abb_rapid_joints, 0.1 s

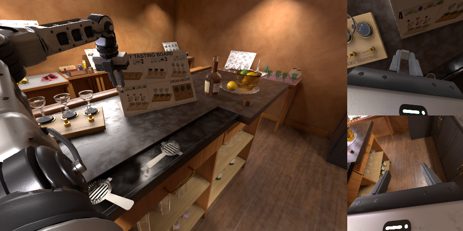R joints 113 64 -91 119 63 -64 -125, 530 -232 246, 84 12 -53, 14 -99 0, 76. L joints 14 109 -11 71 -80 86 24, 341 665 181, 18 18 -97, 72 -69 1, 20. Torso joints 483. Base. Head 48 30. Camera 100 67 381, 58 64 -50, 74 -67 0
T_ROB_R: MoveAbsJ [112.5,64.2,-91.1,119.4,62.7,-64.1,-124.6], vmax, fine, tool0;
T_ROB_R: g_MoveTo 76.4;
T_ROB_L: MoveAbsJ [14.5,108.6,-11.0,71.3,-79.9,85.8,24.3], vmax, fine, tool0;
T_ROB_L: g_MoveTo 20.5;
Set_torso [483.1];
Set_base [0.0,0.0,0.0];
Set_head [47.9,30.0];

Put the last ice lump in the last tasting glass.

T_ROB_R: MoveAbsJ [112.5,64.2,-91.1,119.4,62.7,-64.2,-124.6], vmax, fine, tool0;
T_ROB_L: MoveAbsJ [14.3,108.6,-13.1,63.0,-80.7,86.2,23.6], vmax, fine, tool0;
T_ROB_L: g_MoveTo 17.4;
Set_head [47.8,30.0];
